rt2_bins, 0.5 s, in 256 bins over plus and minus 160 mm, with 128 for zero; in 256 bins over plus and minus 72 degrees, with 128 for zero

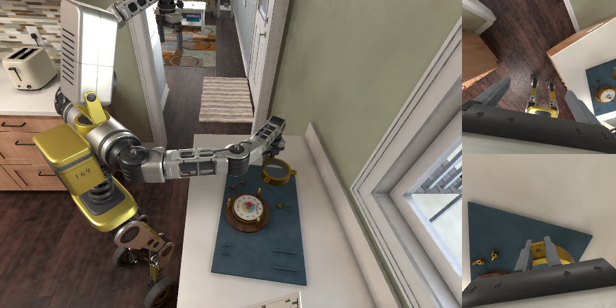R 566 -381 74, 0 1 -100, 90 -44 0, 22. L 487 154 465, 0 0 -100, 0 -100 0, 110. Base. Camera -151 -737 846, 56 45 -69, 67 -74 6

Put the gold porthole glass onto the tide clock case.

0 51 92 171 128 128 67 230 128 128 128 128 128 128 0 128 128 128
